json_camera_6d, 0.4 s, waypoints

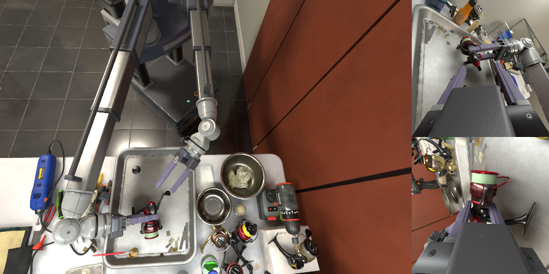R -187 275 649, 77 10 63, -64 19 75, 36. L -131 166 629, -60 80 -2, -55 -43 -72, 60. Camera 768, 6 -37 -93
{"right": {"position": [-0.187, 0.275, 0.649], "rotation": [0.043, 0.976, -0.212, -0.639, 0.190, 0.745], "gripper": 0.036}, "left": {"position": [-0.131, 0.166, 0.629], "rotation": [0.581, 0.423, -0.695, -0.549, -0.427, -0.719], "gripper": 0.060}}

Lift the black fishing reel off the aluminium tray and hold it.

{"right": {"position": [-0.186, 0.273, 0.644], "rotation": [0.043, 0.976, -0.212, -0.639, 0.190, 0.746], "gripper": 0.000}, "left": {"position": [-0.131, 0.164, 0.623], "rotation": [0.581, 0.423, -0.695, -0.549, -0.428, -0.719], "gripper": 0.060}}
